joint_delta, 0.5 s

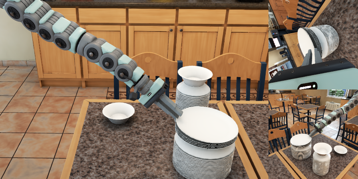R joints 43 13 -13 6 -25 -5 94, 834 -244 947, 76 -25 -60, -57 19 -80, 12. Torso joints 594. Base. Camera 677 -1238 1581, 0 88 -47, 100 1 1

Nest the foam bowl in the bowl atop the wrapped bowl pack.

R582460446543510459339504 B500500500
